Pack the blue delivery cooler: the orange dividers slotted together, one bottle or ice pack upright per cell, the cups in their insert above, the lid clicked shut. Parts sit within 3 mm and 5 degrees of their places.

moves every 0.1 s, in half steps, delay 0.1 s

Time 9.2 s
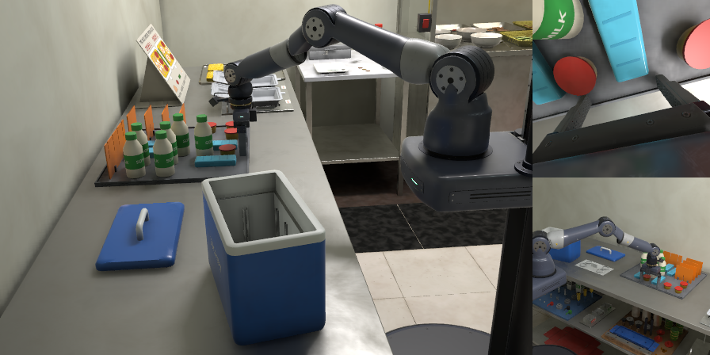C523 R480658667500600500500500600110e537560619

R525498499
R537498500
R547498500
R551498499
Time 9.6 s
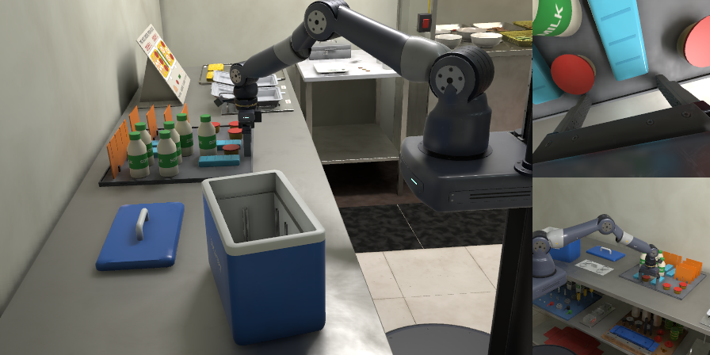C523 R485658667499600500500500600110e540554619

R553498499
R553498499
R555498500
R555498500
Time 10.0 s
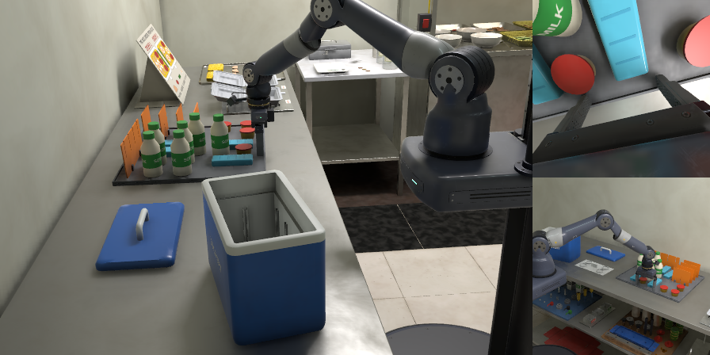C523 R495658667499600501501499600110e544547620

R553498499
R553498499
R553498499
R554498497
